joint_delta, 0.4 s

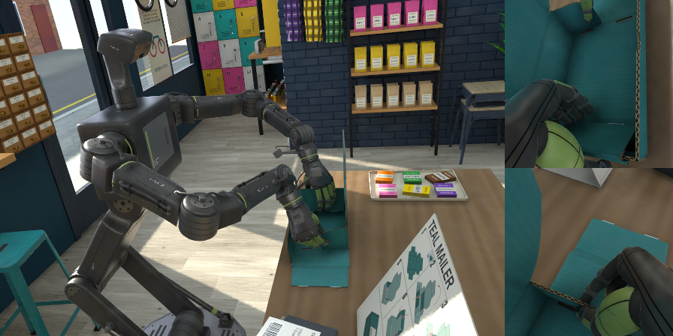R joints 70 22 -86 86 38 -91 162, 587 -99 855, 48 32 -82, 13 -95 -29, 0, tips 16 36 123, 18 47 121, 6 45 62, -11 43 56, -22 41 51. L joints 83 36 -98 84 88 -48 -8, 544 118 863, -6 11 -99, -57 81 13, 60, tips 15 -10 124, 21 -85 126, 4 -85 125, -12 -85 122, -29 -86 109. Torso joints 414. Base. Camera 662 -1068 1523, -24 89 -40, 97 21 -12

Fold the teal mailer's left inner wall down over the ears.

R492495495487501508497500t504531485i503482490m500500501r500500500l500500500 L478479531432579464324478t500488500i500511500m500512500r500500500l500510500 B500500500
